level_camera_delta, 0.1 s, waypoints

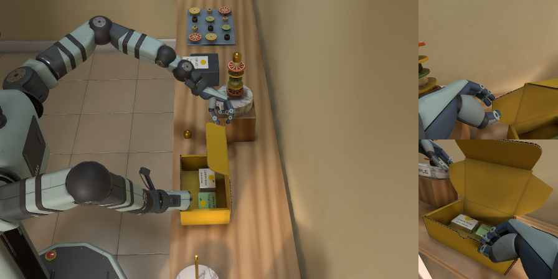R -82 1152 825, 0 80 59, 100 0 0, 0, tips 13 33 104, 19 43 104, 5 44 105, -8 36 47. L 45 1047 1042, 15 67 -72, -98 0 -20, 19, tips 13 -24 104, 20 -56 105, 5 -55 105, -8 -34 55. Base. Camera 1219, 0 74 68, 100 0 0

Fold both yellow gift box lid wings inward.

R500501500500500500500t503525488i498491496m499488494r500500501 L502505494499500501501t500502500i500500500m500500500r500500501 B500500500
